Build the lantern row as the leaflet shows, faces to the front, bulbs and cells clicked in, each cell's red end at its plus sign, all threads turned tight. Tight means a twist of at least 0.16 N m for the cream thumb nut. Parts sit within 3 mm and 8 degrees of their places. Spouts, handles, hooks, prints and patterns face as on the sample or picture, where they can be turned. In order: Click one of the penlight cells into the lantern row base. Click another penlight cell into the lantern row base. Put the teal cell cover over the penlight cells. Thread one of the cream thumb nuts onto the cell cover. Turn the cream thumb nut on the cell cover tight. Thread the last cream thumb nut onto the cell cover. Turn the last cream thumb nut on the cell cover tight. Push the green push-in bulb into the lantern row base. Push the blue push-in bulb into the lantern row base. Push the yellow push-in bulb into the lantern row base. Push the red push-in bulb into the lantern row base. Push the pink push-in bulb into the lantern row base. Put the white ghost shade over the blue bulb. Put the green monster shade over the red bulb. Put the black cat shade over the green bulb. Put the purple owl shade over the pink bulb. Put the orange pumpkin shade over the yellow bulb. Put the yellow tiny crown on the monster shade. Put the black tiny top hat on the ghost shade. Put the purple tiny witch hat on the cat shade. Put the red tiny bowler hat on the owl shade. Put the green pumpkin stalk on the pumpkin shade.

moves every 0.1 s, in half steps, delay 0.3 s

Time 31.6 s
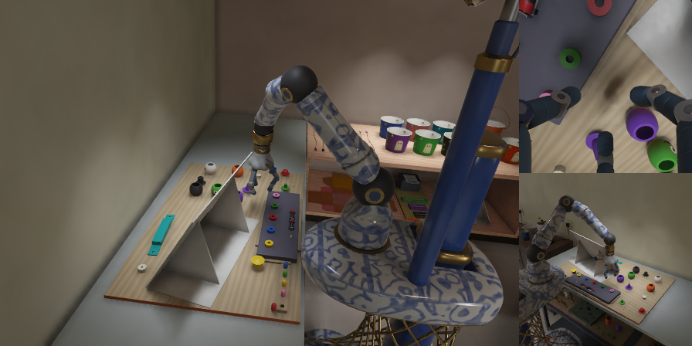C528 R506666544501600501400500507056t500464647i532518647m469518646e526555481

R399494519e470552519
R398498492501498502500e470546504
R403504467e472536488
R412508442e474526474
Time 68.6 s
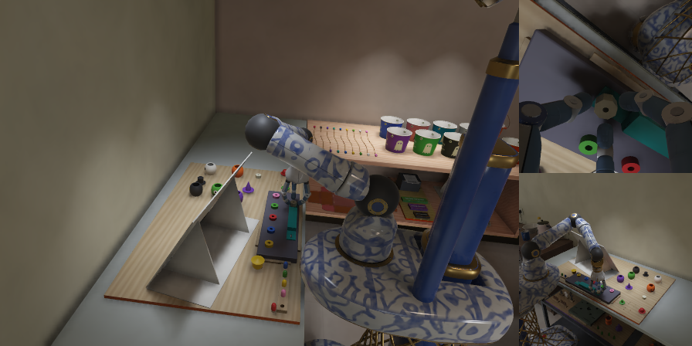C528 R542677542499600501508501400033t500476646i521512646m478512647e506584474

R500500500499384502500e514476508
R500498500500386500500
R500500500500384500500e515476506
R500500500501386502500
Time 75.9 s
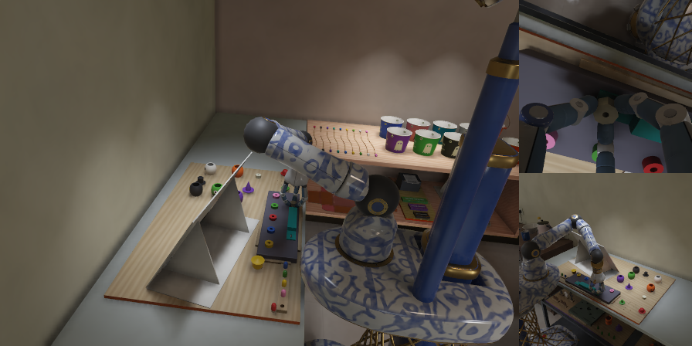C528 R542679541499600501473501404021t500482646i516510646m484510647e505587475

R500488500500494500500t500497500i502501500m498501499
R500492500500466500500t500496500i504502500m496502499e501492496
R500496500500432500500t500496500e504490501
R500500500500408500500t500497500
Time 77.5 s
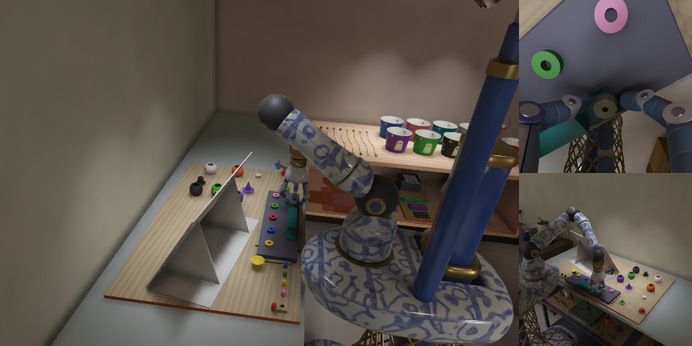C528 R542677541500600499590501543034t500475646i522513647m478513646e514572478

R500500500500384500500
R500500500499384502500
R500500500499384502500e532472511
R500498500500386500500
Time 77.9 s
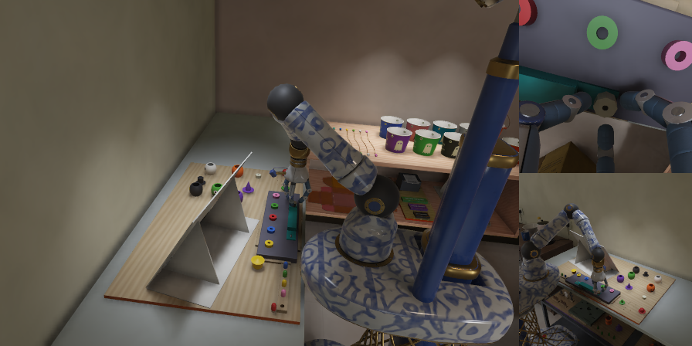C528 R542677542501600499516501599034t500475646i522513647m478513646e521564481

R498498499500386500500t500502500i498499500m501499500
R500500500499384502500t500501500i498498499m502499500e534476512
R501500498499386502500t500506498i492495497m508495497
R501504498500384500500t500501500i499499500m502499500
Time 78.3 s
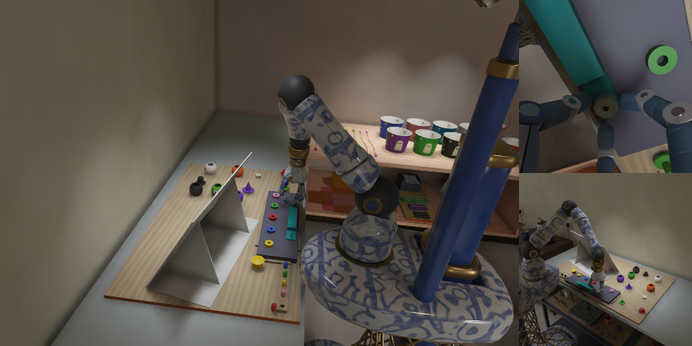C528 R542677542502600500443501582034t500475646i522513647m478513646e526560483

R500508500502384501500t500504499i495497498m505497498
R500508500499386502500t500498502i502501502m498501502e536488520
R500506500499386502500t500503499i495497498m504497498e534490520
R500506500500386500500t500498501i503501502m498502502
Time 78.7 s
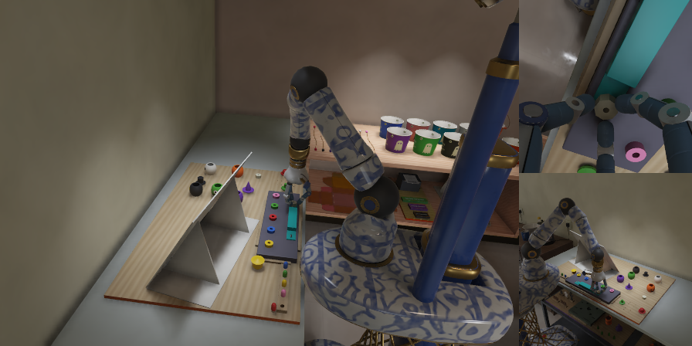C528 R542678541501600501400501499025t500479645i517510645m482510645e537554488

R500504500500390500500m498502501
R500502500500412500500m497502502
R500500500499442502500t500502500i499499500m501499500
R500498500499472502500t500505500i495497500m504498500
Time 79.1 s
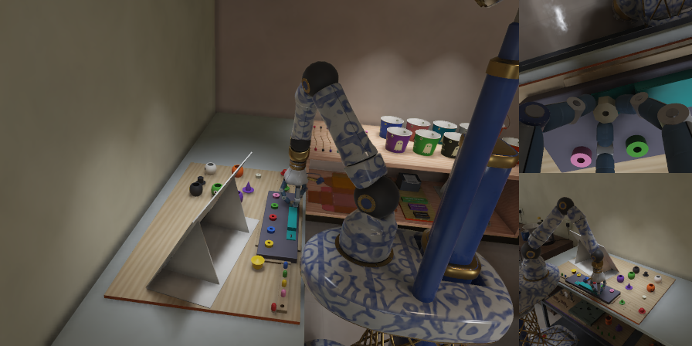C528 R542679541501600501427501431025t500479646i517511646m482510646e542552491

Rm505497500
Rt500505500i496498500m504498500
Rt500503499i495497498m504498498
Rt500508496i488493493m511494494
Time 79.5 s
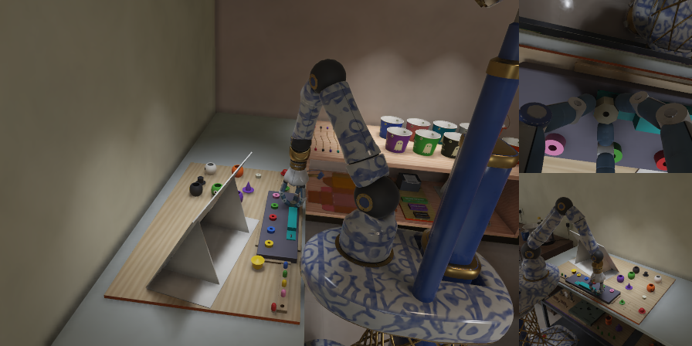C528 R542680542500600501457501410023t500481647i517510647m483510647e547551493

Rt500513493i482490489m516491490
Rt500510495i486492492m513493493
hold
hold
R501500498500530500500
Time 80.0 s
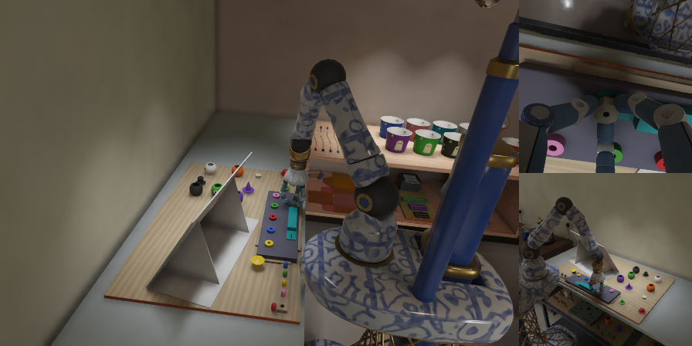C528 R542680542500600501457500410019t500483646i515509647m485509646e548551493

R501500498501564498500
R501498498501588498500t500510495i485491492m513493493e463510483
R500498500500602500500t500512495i484490491m515492492
R500500500500606500500t500513493i482490489m517491490
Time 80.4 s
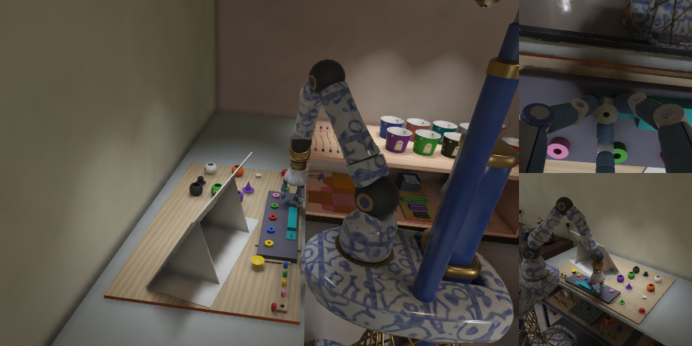C528 R542680542500600501438501422019t500483646i515509647m485509646e545551492

R500500500500608500500t500514493i481489489m518491490
R500500500501608498500e457518482
R500498500499608498500
R500500500500606500500
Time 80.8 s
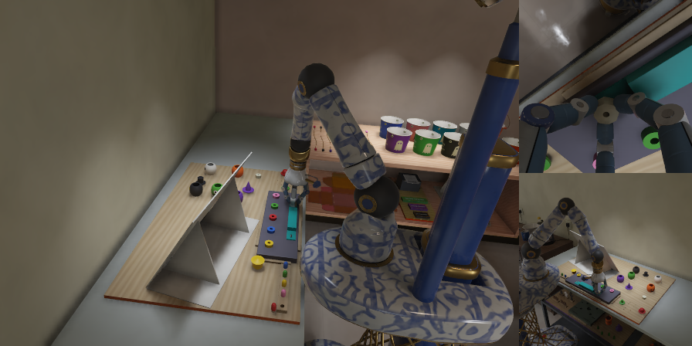C528 R542680542500600501402501479019t500483646i515509646m485508646e539553490

R500500500500608500500e463522485
R500498500501608498500
R500500500501606498500
R500500500500606500500
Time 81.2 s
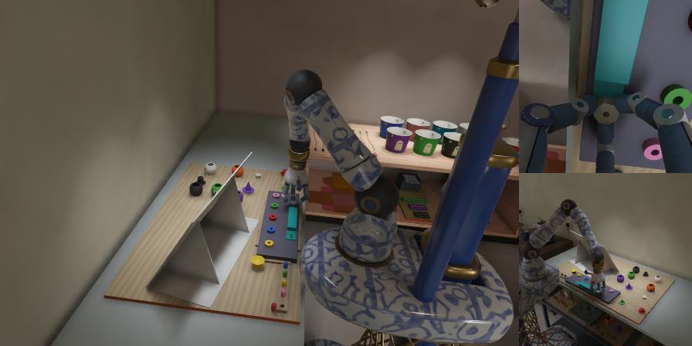C528 R542680541501600500417501556018t500483646i516508647m485508646e532557487

R500498500500608500500e468528489
R499500502500608500500
R499500502501608498500
R500498500501608498500e472528488
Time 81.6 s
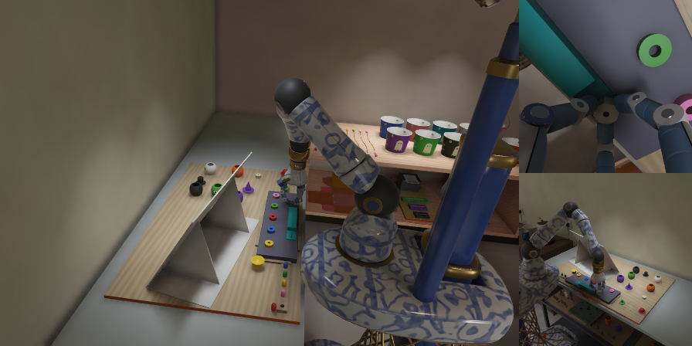C528 R542680541501600499494501600018t500483646i516508647m485508646e522564483

R502498501500608500500
R501500502500606500500
R501500502498606499500e477530492
R501498502499608498500m517493491
